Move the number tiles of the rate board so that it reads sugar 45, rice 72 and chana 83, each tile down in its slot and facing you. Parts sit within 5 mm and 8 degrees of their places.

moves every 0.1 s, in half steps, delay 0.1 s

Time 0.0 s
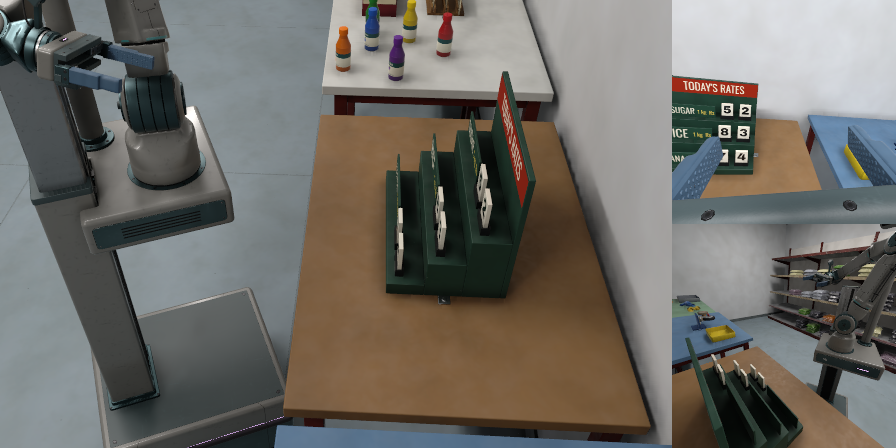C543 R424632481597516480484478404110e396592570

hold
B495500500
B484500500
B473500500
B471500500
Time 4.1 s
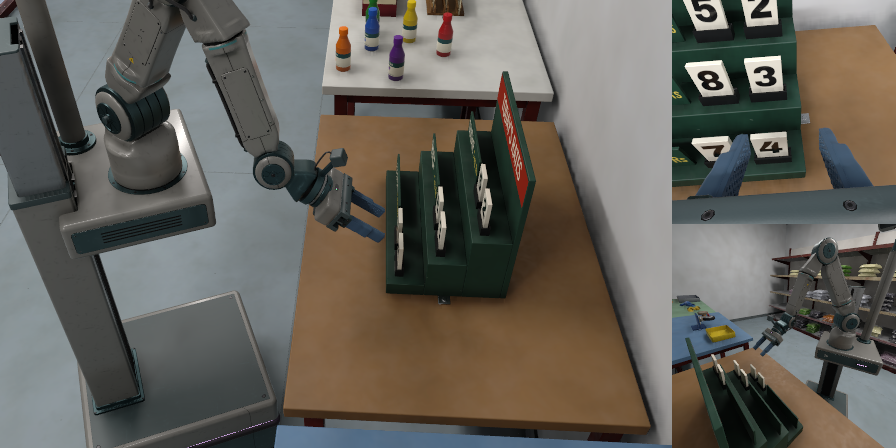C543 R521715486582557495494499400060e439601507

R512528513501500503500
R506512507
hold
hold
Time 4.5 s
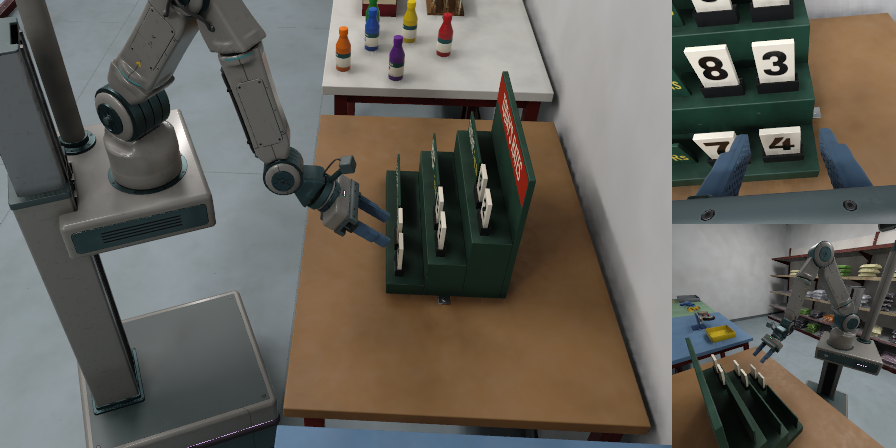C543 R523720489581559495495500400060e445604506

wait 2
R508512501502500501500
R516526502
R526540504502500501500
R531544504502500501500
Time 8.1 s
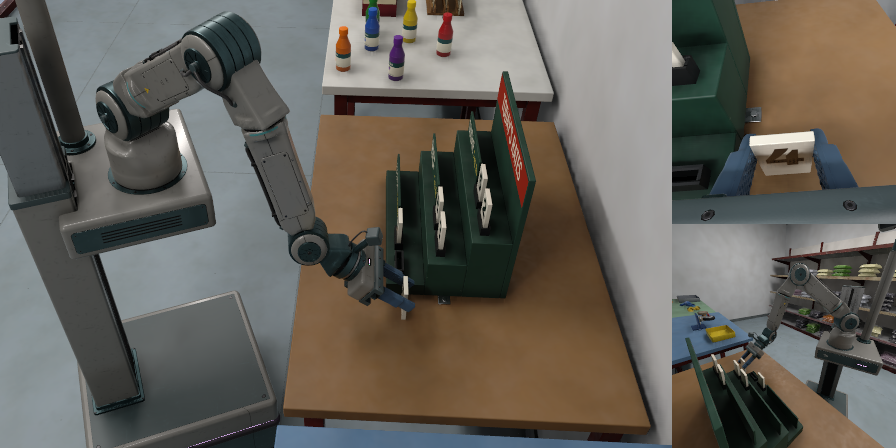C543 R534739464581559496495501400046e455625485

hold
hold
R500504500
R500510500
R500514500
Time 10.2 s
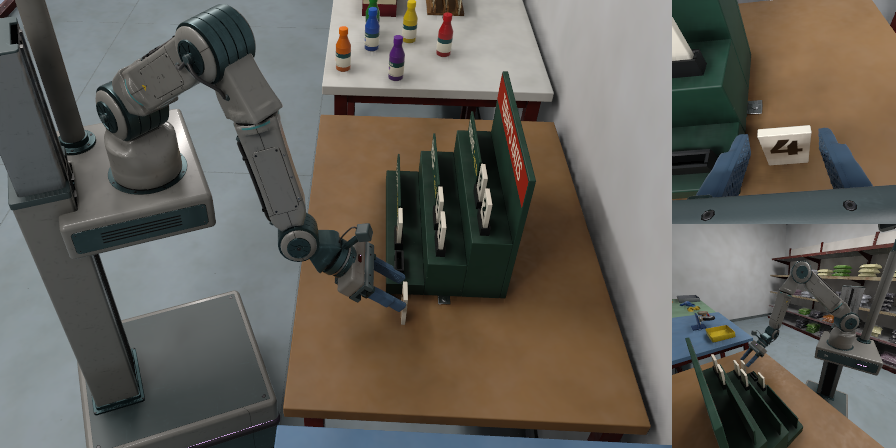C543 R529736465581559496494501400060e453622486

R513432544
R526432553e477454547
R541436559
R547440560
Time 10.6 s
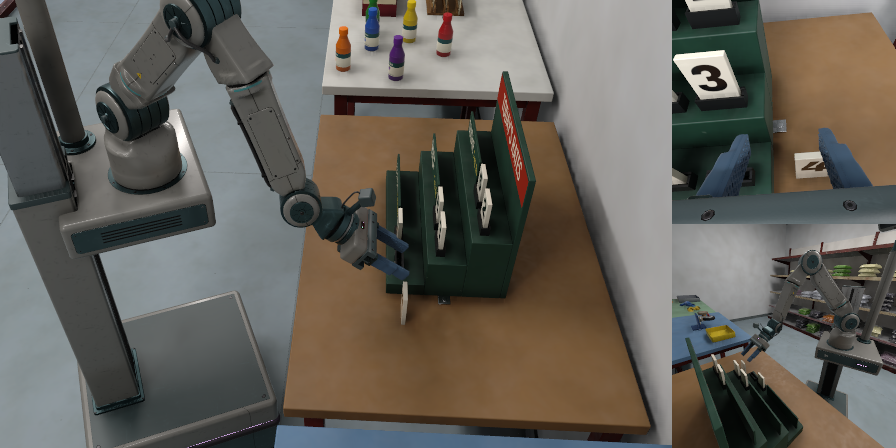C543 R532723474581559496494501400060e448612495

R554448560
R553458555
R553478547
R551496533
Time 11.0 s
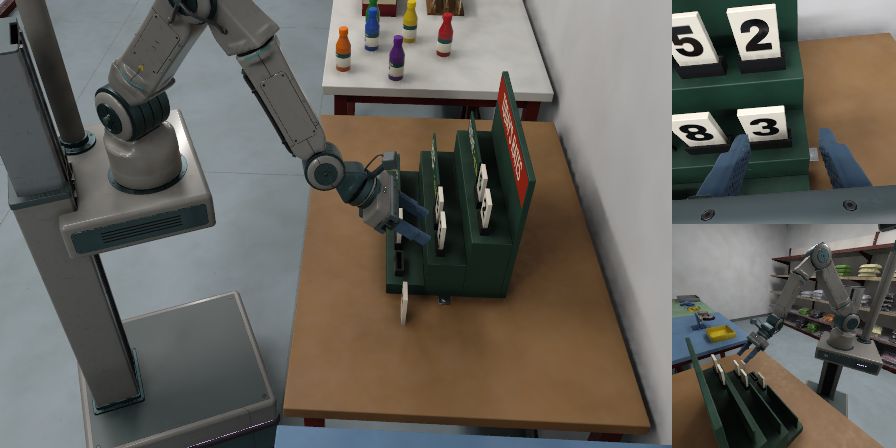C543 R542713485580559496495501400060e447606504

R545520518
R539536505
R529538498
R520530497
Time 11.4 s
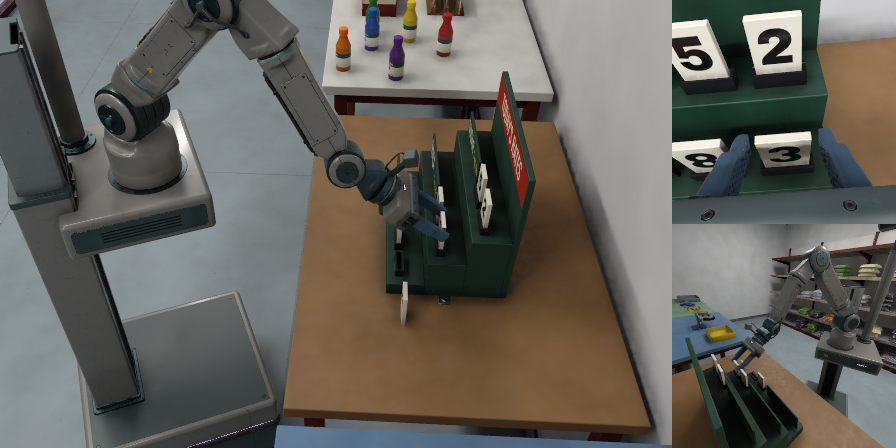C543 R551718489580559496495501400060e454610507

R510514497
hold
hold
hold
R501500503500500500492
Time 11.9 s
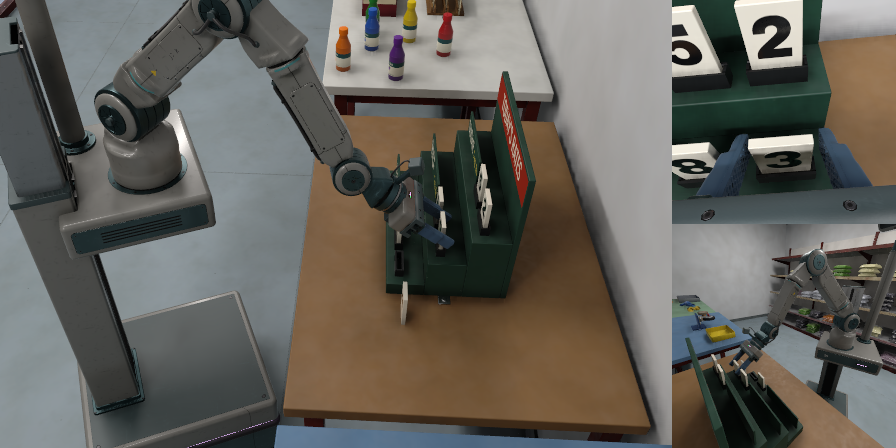C543 R552720488580559496495501400060e458613506

R501500503500500500480
hold
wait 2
R499498502500500500493
R500490500500500500504
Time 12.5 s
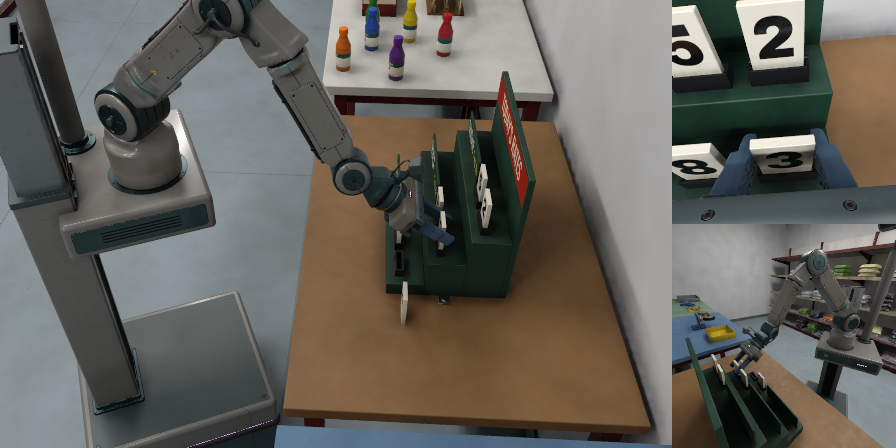C543 R553720489580559496494501400046e458613506

R500478500
R500462500
R498454499
R485466500
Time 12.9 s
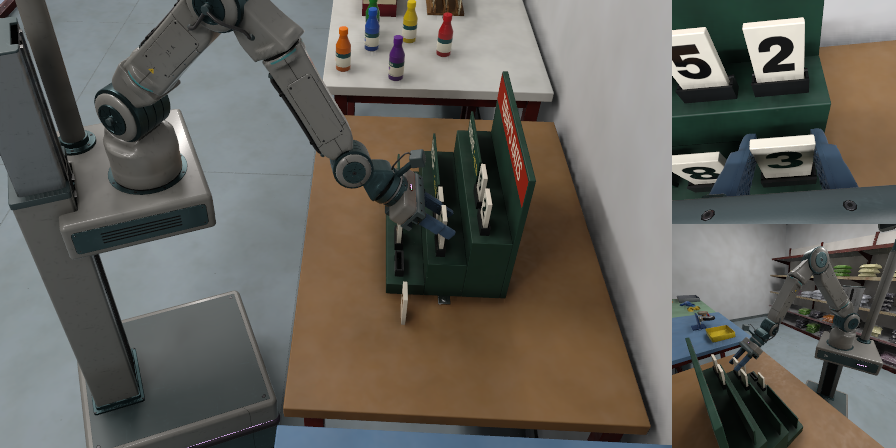C543 R553715489580559496495501400046e455611507

R472488500e475484497
R460514504
R454530503
R449546504
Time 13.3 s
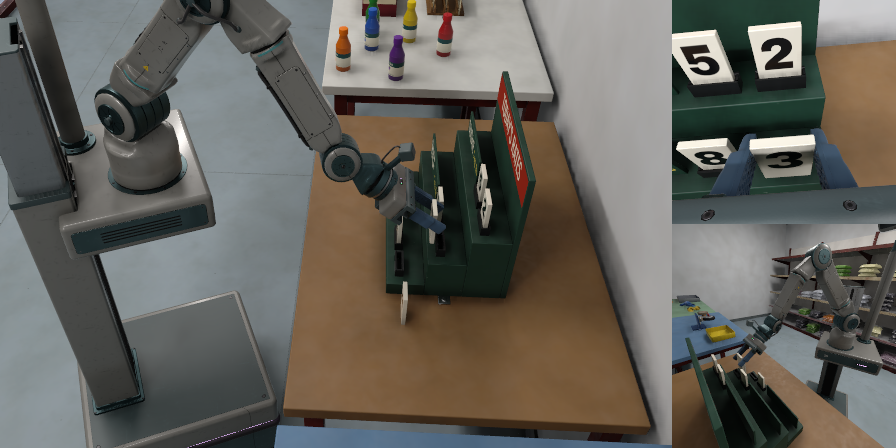C543 R547714489580559496494501400046e451608507

R451552504
R454554501
R461550502
R471538502
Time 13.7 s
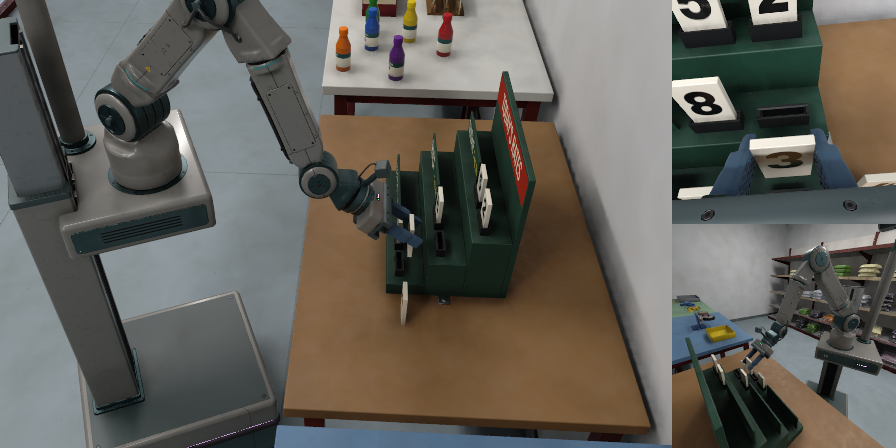C543 R537724489580559496494501400046e453610506

R484522502
R493508502
hold
hold
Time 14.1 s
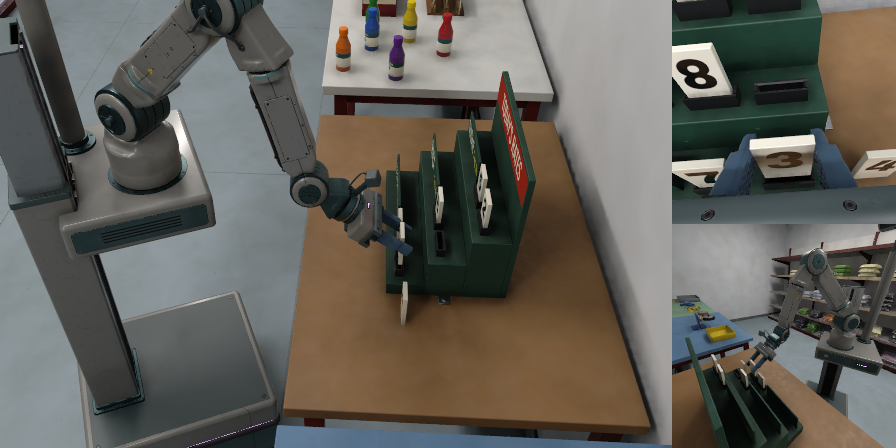C543 R534728490580559496495501400046e456612505

R500500500
hold
R500502500
R500508500
R500514500501500498500
R500520500
R498522499
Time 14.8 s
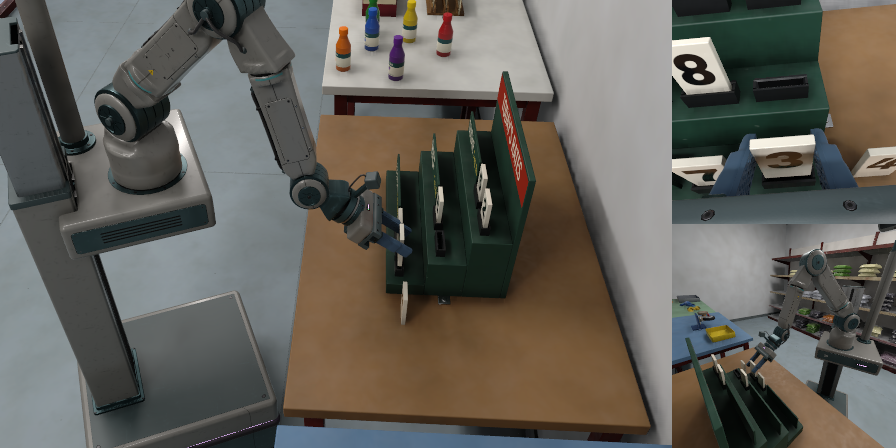C543 R534730490581559496495501400046e457613505

R500524500
R500520500
R500516500
R500510500
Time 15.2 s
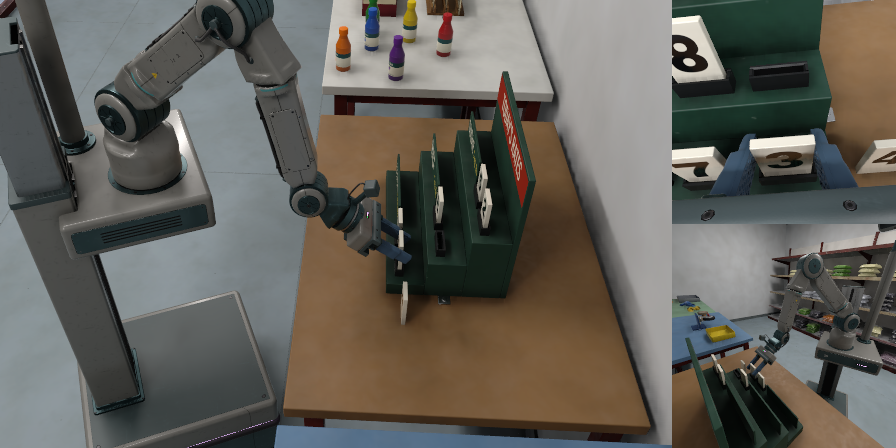C543 R534734490581559496495501400046e460617503

hold
hold
R500502500502500501514
hold
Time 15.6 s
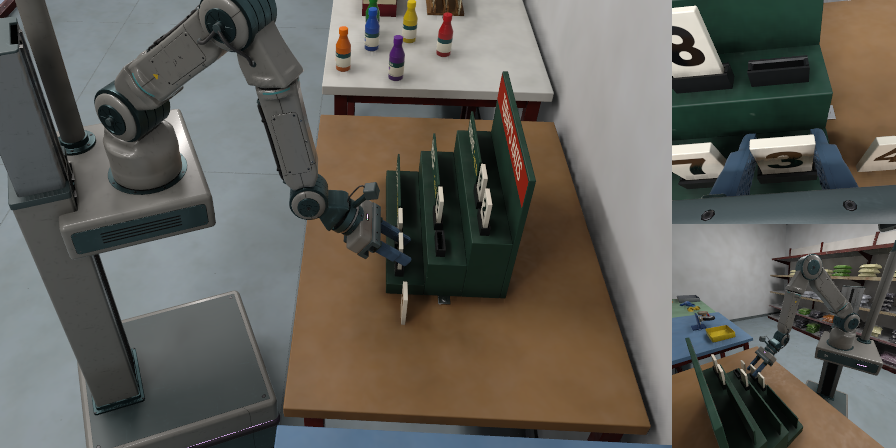C543 R534735490581559496495501400046e461617503

hold
hold
R497496501
R491488501
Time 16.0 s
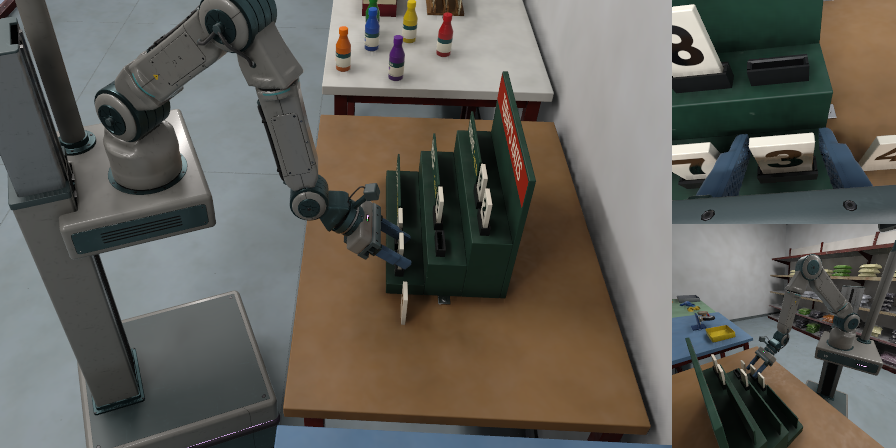C543 R534736490581559497495502400060e461618503

R485478500
R474466501e466468504
R471454502e457460507
R487438501e451454515
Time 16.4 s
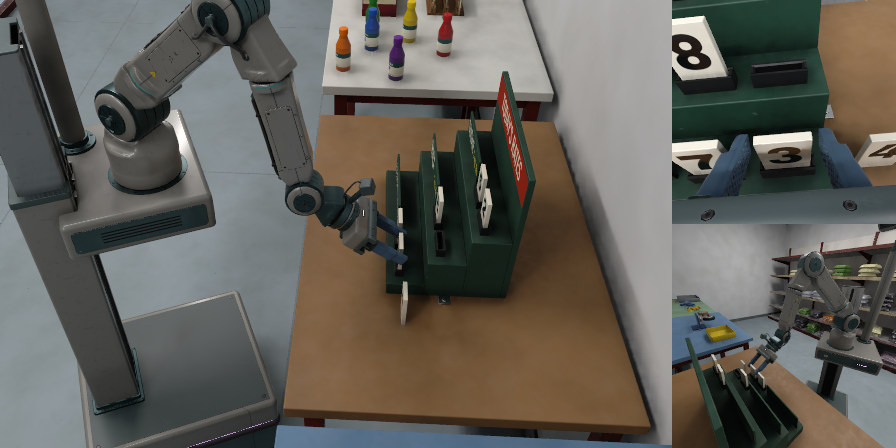C543 R531732490581559497494502400060e457614504

R513428501e453456522
R546422499e461464523
R569418495499500497500e471474519
R585420492
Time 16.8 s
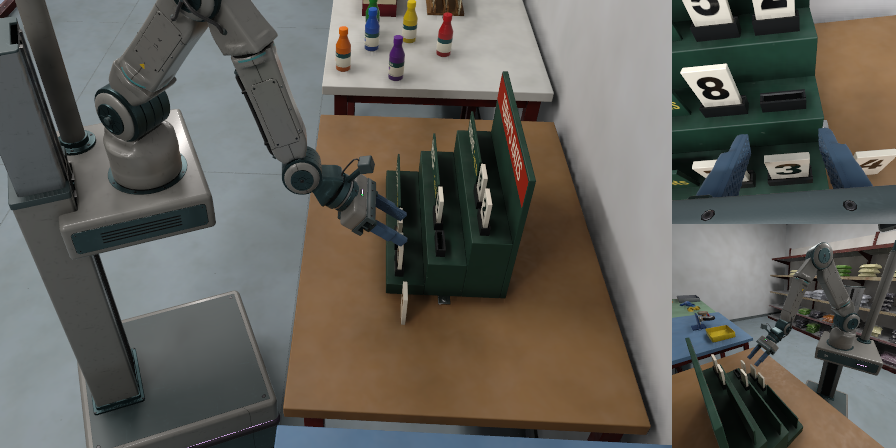C543 R533718490581559497495502400060e448606507

R591426493
R595434492501500498500
R598444491
R591464493499500497500
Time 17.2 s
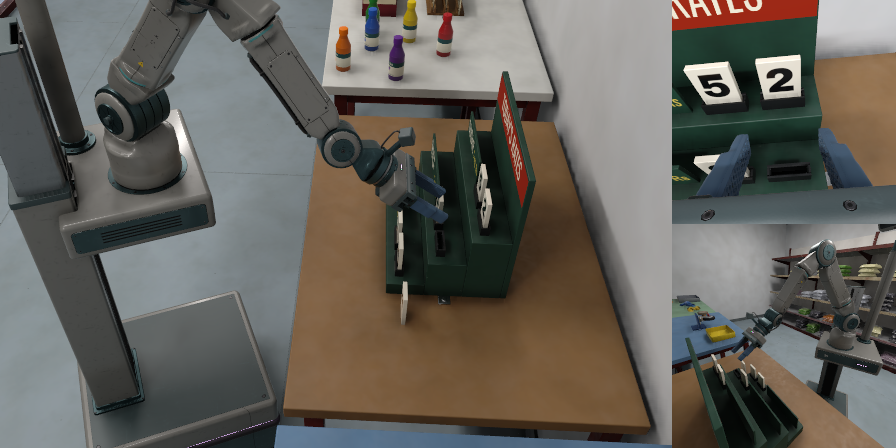C543 R550703489582558496495501400060e446604508

R580484493
R561514498
R544534498
R529538498
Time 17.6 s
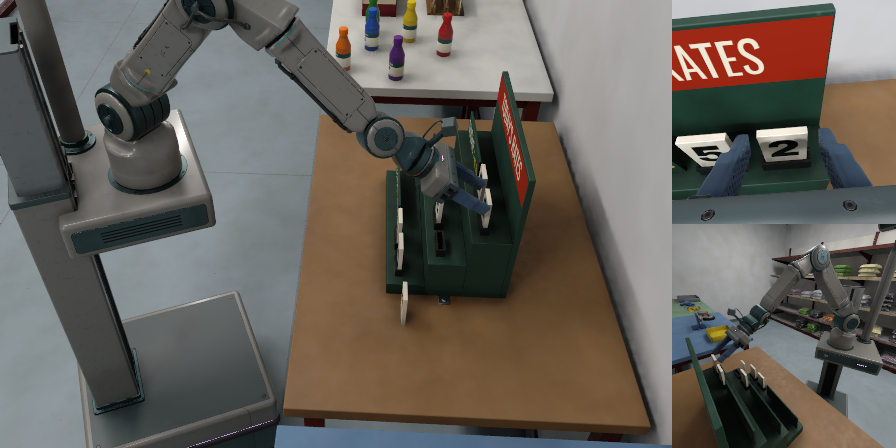C543 R567699488582557496495501400060e453610505

R520528499
R511514500
hold
hold
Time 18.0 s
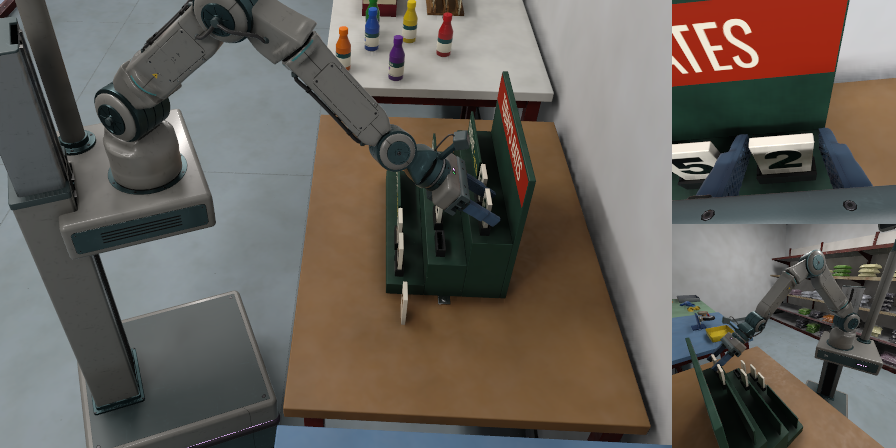C543 R571706488582557496495501400060e459614505

hold
hold
R500500500500500500480
hold
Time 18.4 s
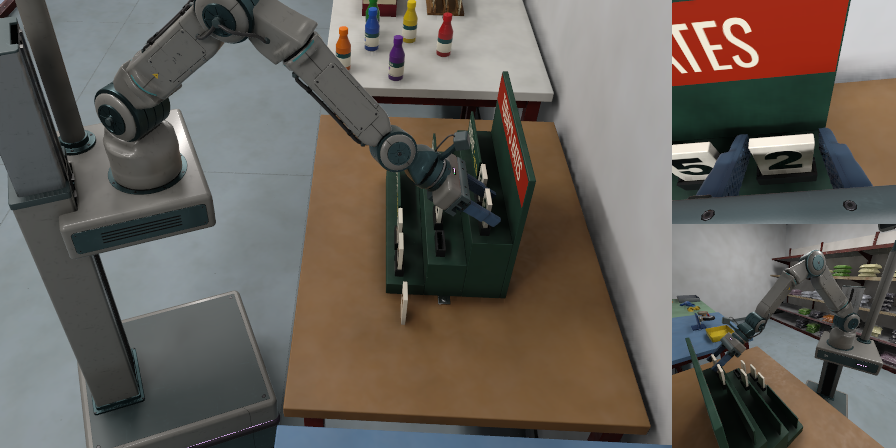C543 R572706488582557496495501400059e459614505

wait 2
R500498500500500500493
R500490500500500500504
R500478500
R498462499
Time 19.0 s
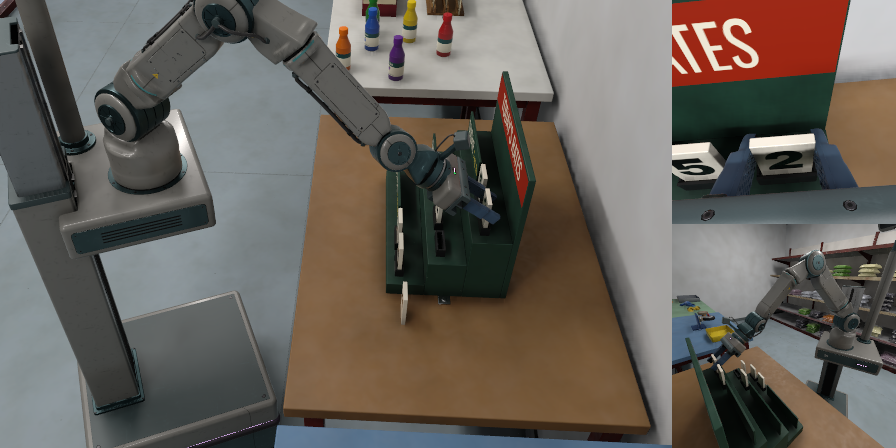C543 R572705488582557496494501400046e458614505

R498454499
R486466499
R471486502e477482499
R459514505e485484511
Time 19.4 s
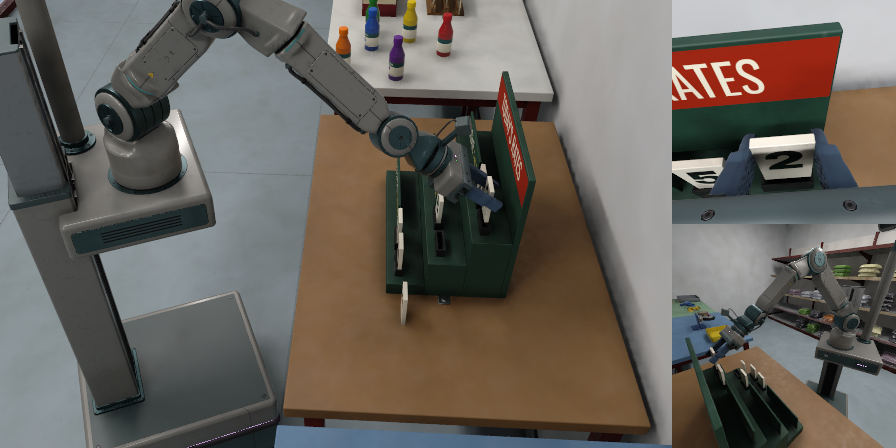C543 R571697487582557496494501400046e454611504

R453530505e493488517
R451546504
R451552504
R454554503
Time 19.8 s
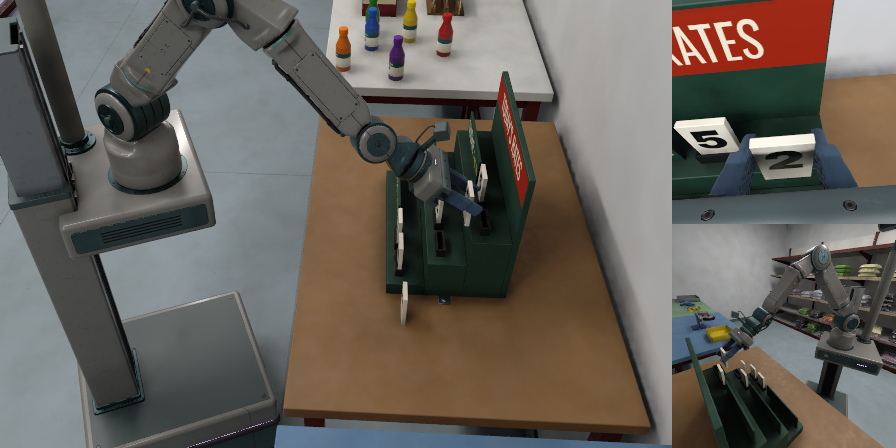C543 R562702488582557496495501400046e452608506

R460550504
R473538504
R484524502
R493510502
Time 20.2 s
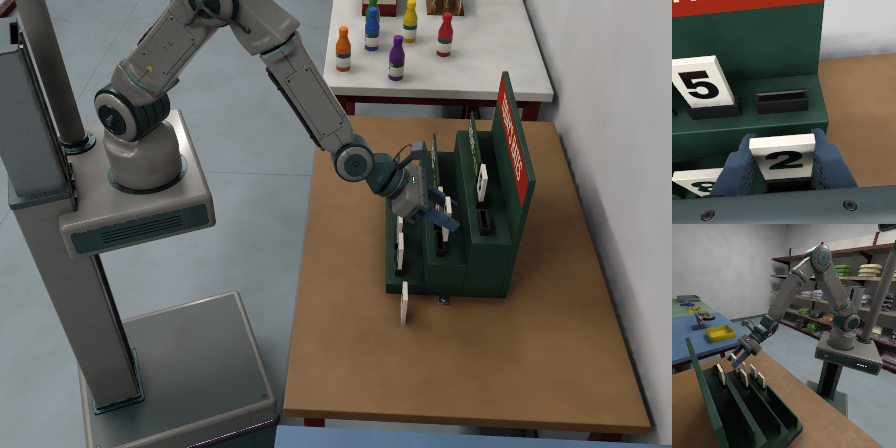C543 R554712489582557496495501400046e454609508

hold
hold
hold
R500506500
R500512500
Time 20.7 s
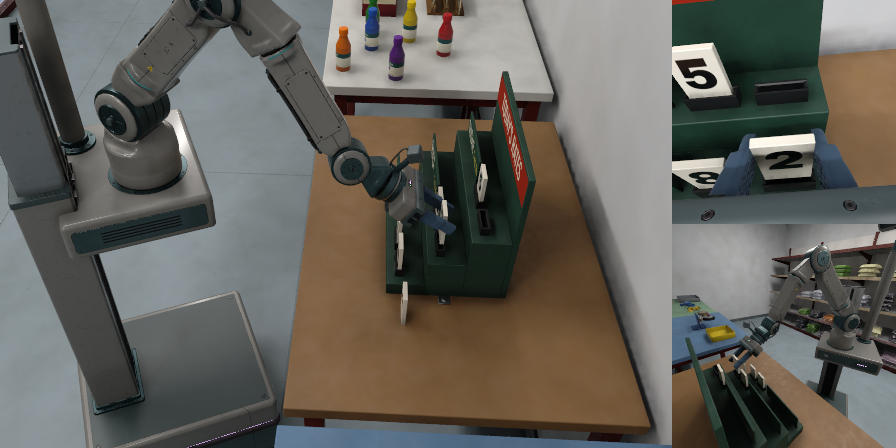C543 R553713489582557496495501400046e454610508

R500518500
R500520500
R500522500
R500522500
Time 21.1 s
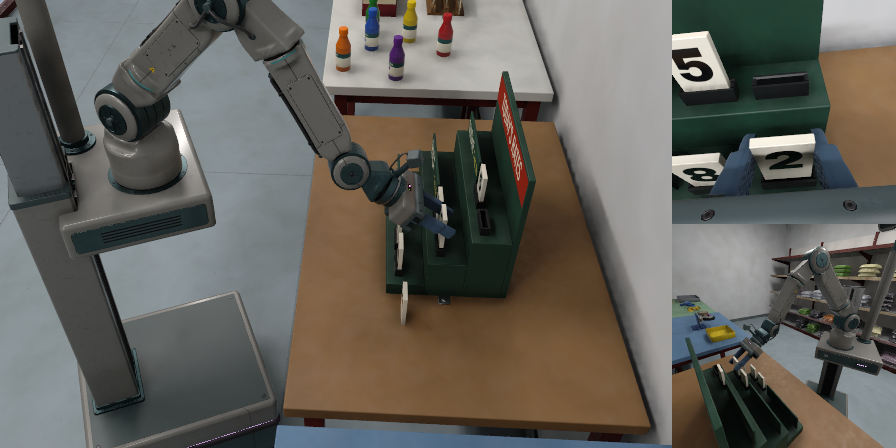C543 R553716489582557496495501400046e456611508

R500518500
R498514499
hold
hold
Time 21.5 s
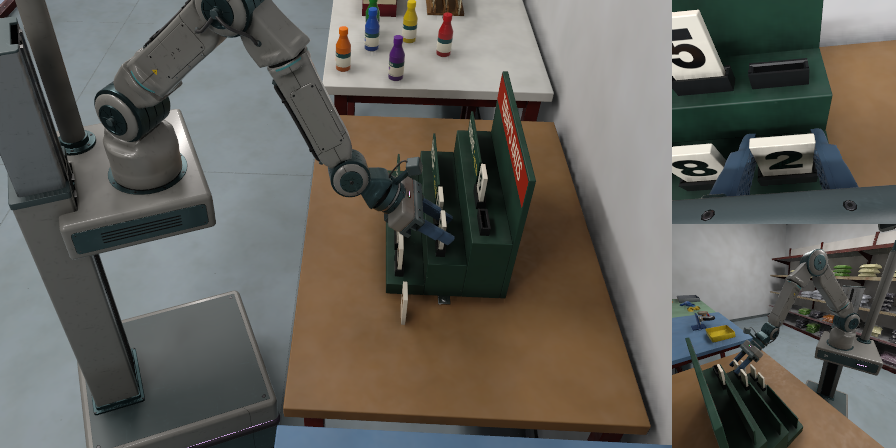C543 R553720489582557496495501400046e459614508

hold
R500500500500500500514
hold
hold
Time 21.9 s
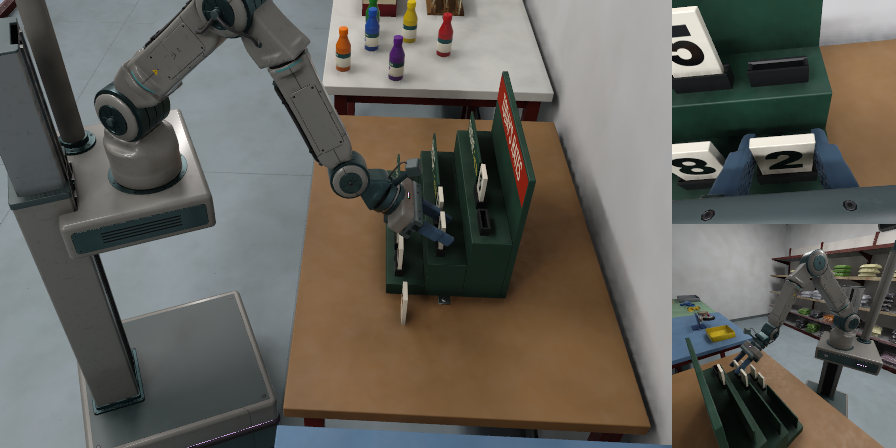C543 R553721489582557496495501400059e459614508

hold
R497494501
R488486502
R478472502
R470458501
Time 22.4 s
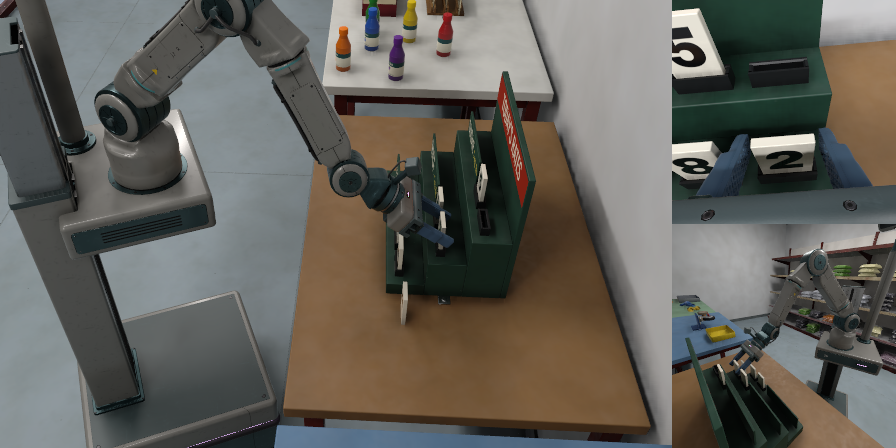C543 R552720489582557496495501400060e458613508

R474448507
R486440514
R510438530
R535438542501500498500e480478524
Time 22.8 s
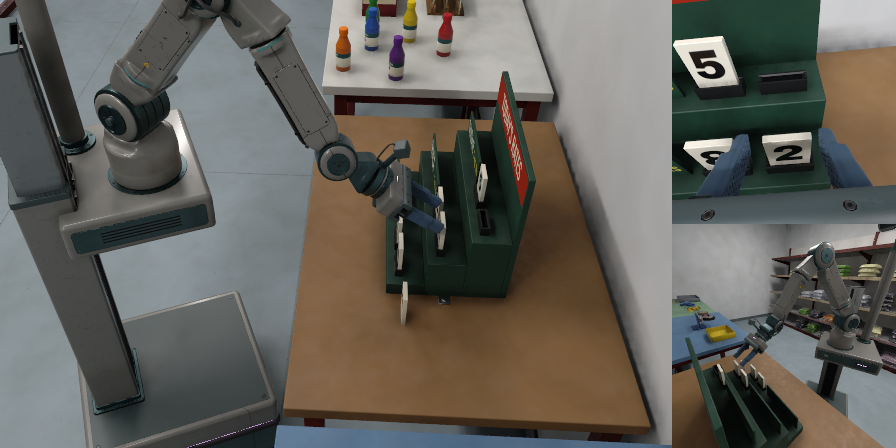C543 R547710490582557496494501400060e450606511

R557446552e496490526
R569456555e513500533
R574470553e531510542
R572488546e544518545
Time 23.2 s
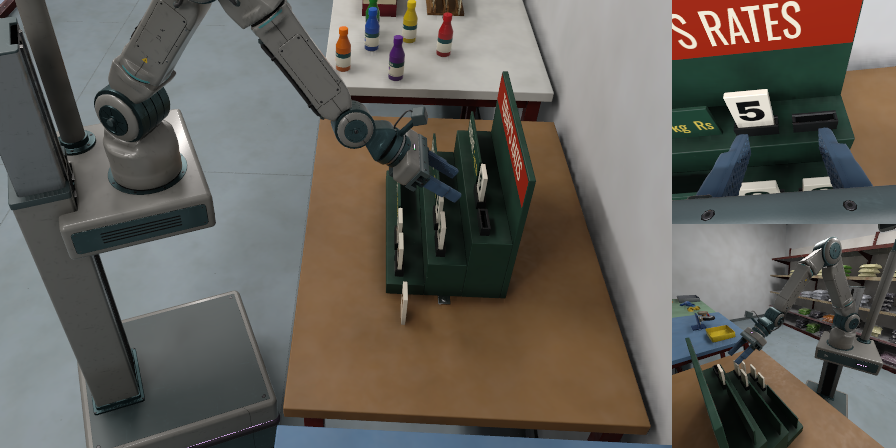C543 R556699499583556496494501400060e448603516

R563510531e550526537
R549532513e550532520
R534540501499500497500e543532506
R525534497e533528502
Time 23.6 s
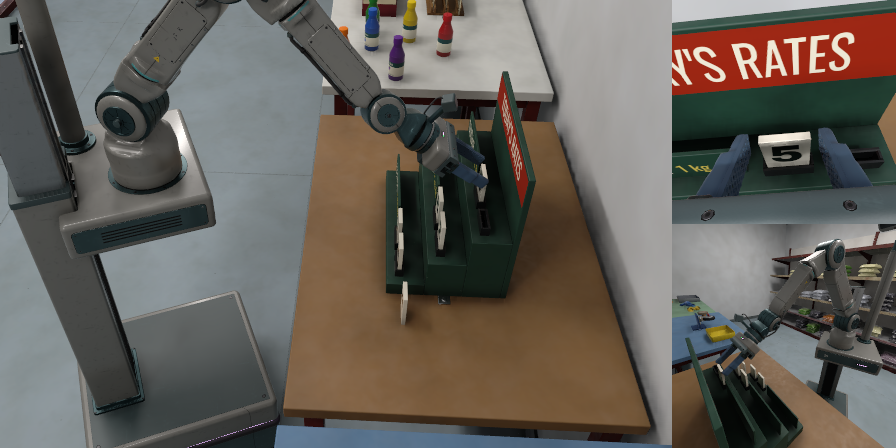C543 R569700506583556496495501400060e457608523

R515520500
R506508500
hold
hold
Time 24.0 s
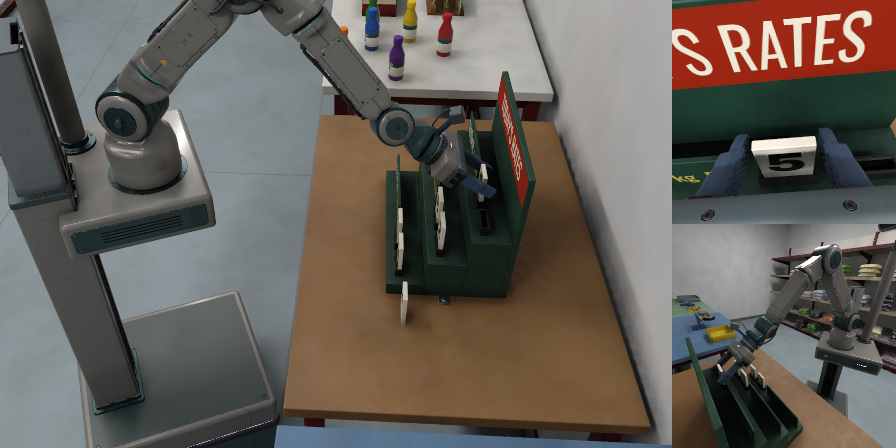C543 R573705506583555496495501400060e462612524

hold
R500500500500500500480
hold
hold
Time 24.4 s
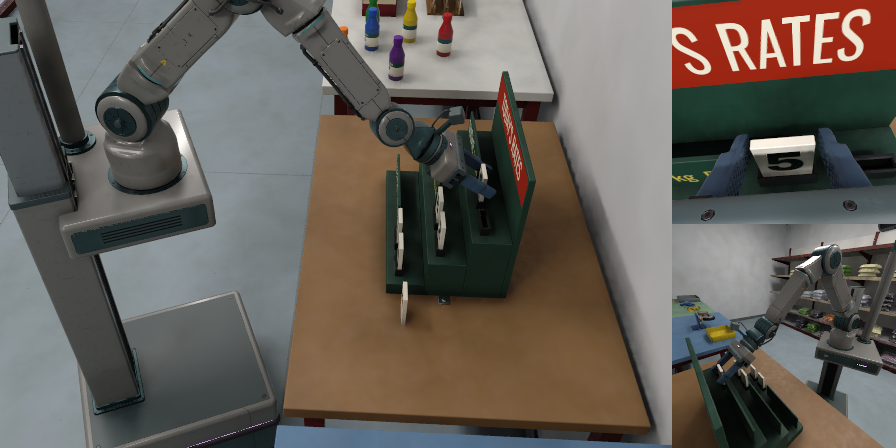C543 R573705506583555496494501400046e462612524

hold
R500498500500500500493
R500490500500500500504
R500478500
R500462500e483484506
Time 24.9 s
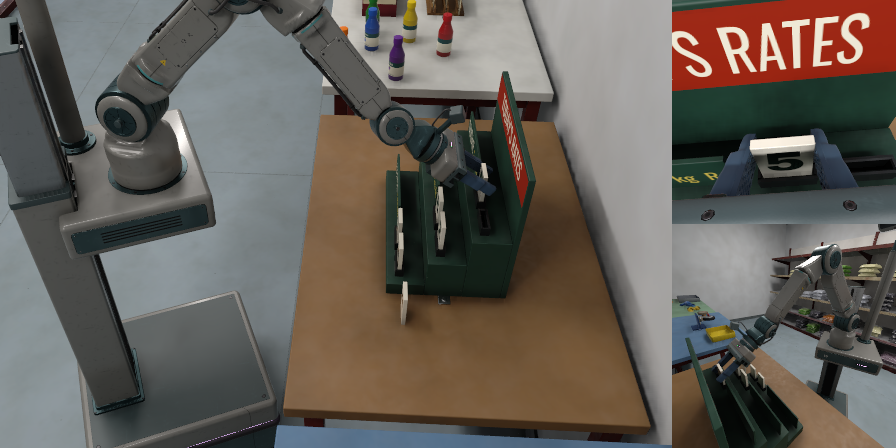C543 R573704506583555496495501400046e462611523

R499454497
R498460482
R498476461
R499492444
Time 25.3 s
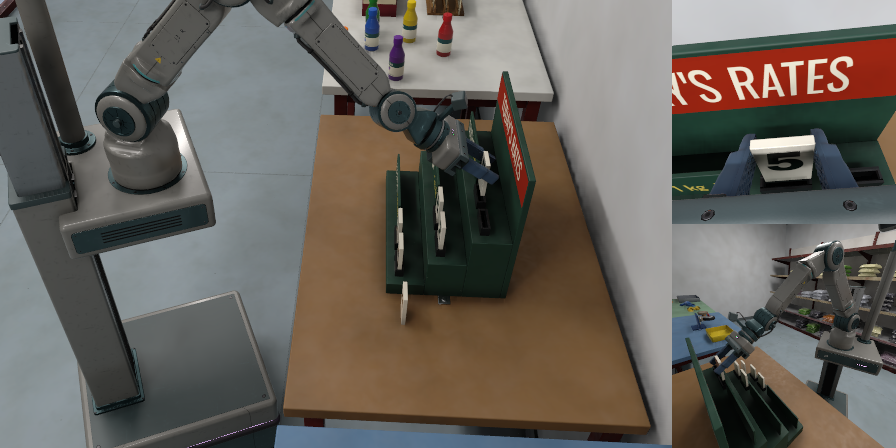C543 R572696504583555496494501400046e458608523

R496504438
R496508440
R496510445
R496510460
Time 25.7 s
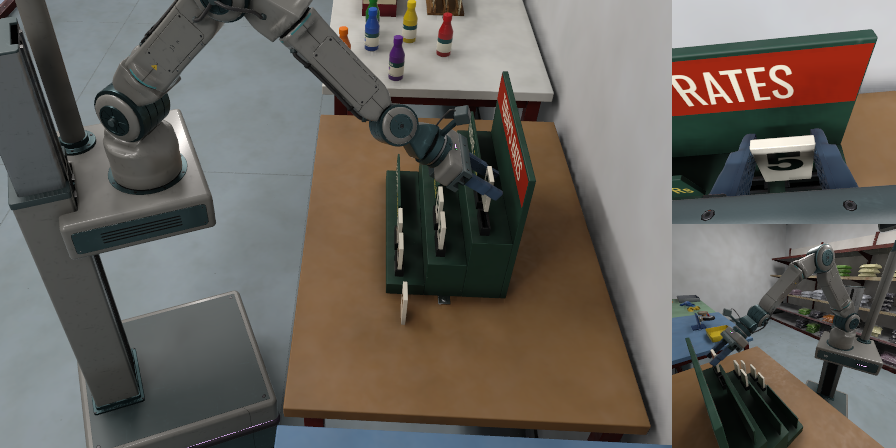C543 R572697492583555496495501400046e456610513

R499508476
R499502491
R499500497
hold
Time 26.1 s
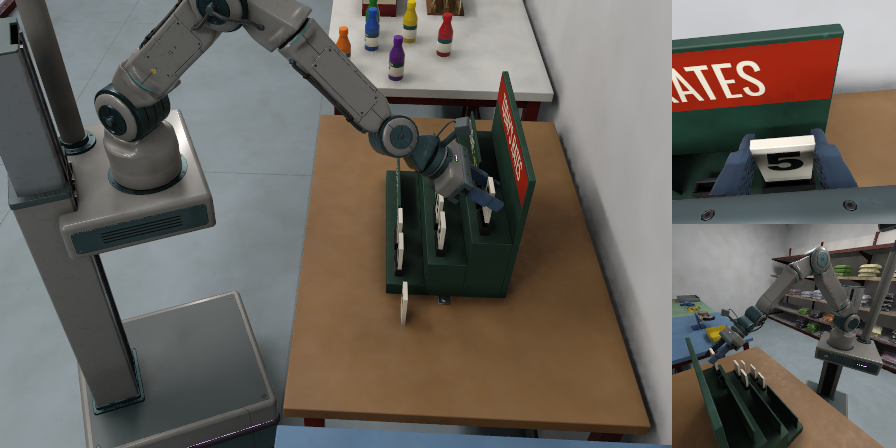C543 R572698487583555496495501400046e456611508

hold
R499506502
R499512502
R500518500
R499520497
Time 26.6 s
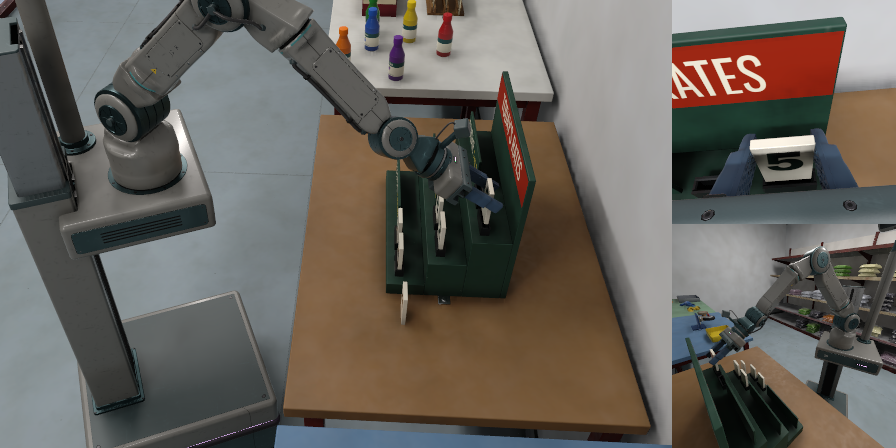C543 R572699488583555496494501400046e457612509

R500522500
R499522502
R499518502
R500514500
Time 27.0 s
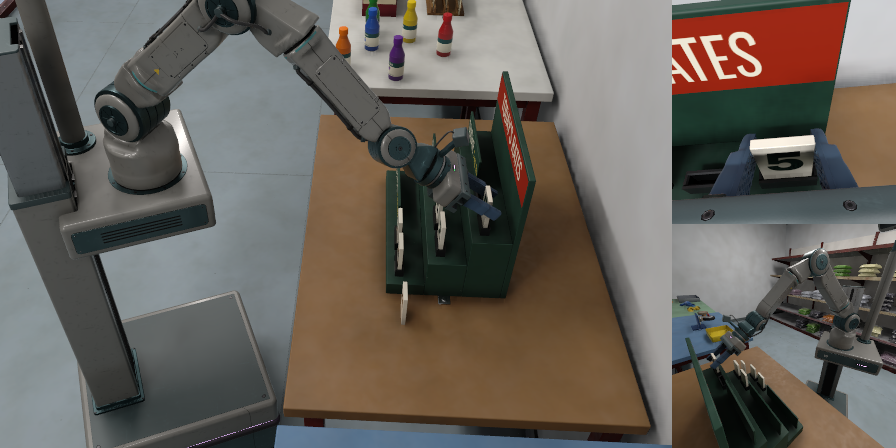C543 R572704488583555496495501400046e459613510

hold
hold
hold
R498502499500500500514
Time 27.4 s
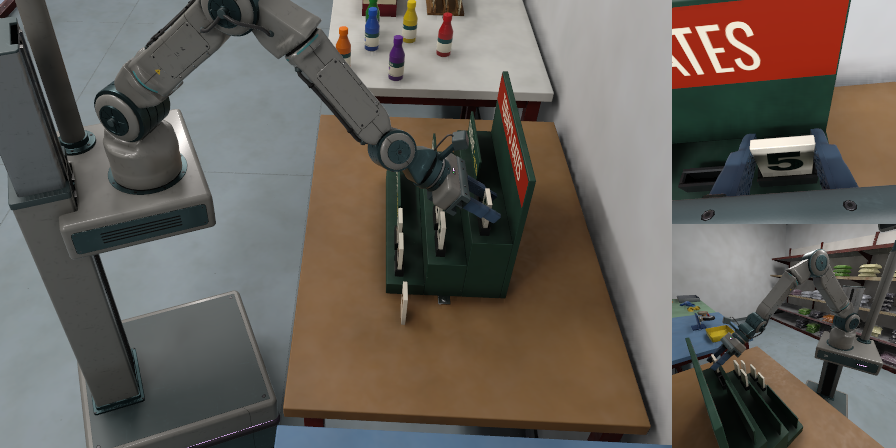C543 R572705488583555496495501400046e460614510

hold
R500500500
hold
R497494501
R488484502
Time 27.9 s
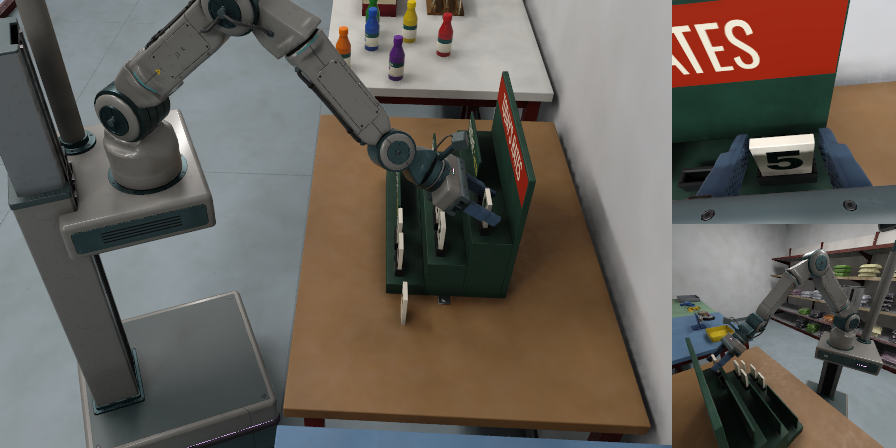C543 R572705488583555496495501400060e460614510

R478470502
R469460503
R460462497
R448482490502500501500e458472492
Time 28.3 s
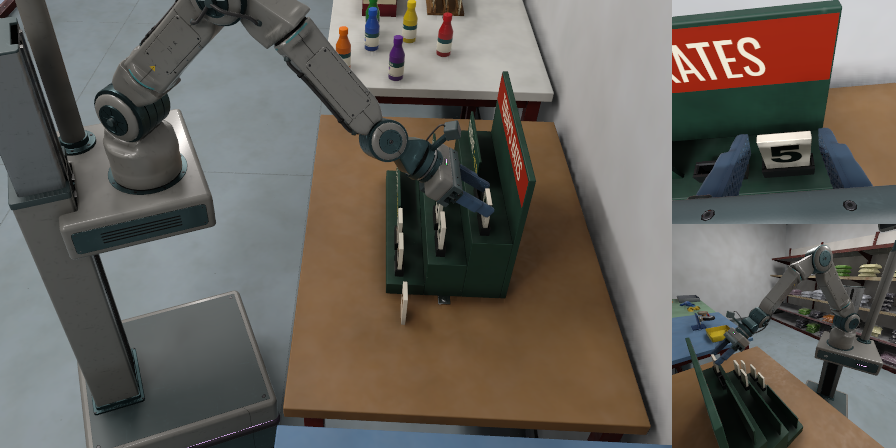C543 R567699488583555496495501400060e456610511

R438506482e466480489
R431530473e477490487
R428546465499500502500
R426560460
